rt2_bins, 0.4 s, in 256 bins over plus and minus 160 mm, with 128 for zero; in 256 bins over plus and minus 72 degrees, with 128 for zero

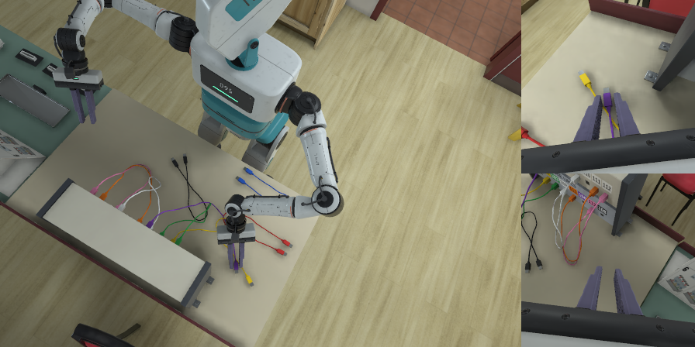R 444 -344 1029, 42 27 -87, 55 -84 0, 24. L 524 327 800, 48 39 -79, 64 -77 0, 24. Base. Camera 711 346 2099, -38 -10 -92, -54 83 13

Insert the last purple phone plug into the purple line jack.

0 128 128 128 128 128 128 208 128 128 128 128 128 128 255 128 128 128
